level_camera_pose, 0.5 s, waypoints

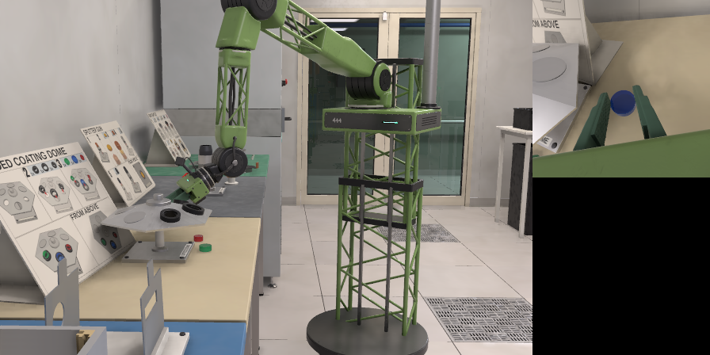R -295 351 1538, -79 53 -31, -39 -3 92, 37. Base. Camera 417, 0 16 99, 100 0 0
R426588634421553469461497592037 B500500500

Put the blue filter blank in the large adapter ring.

R437568620418547468460492591000
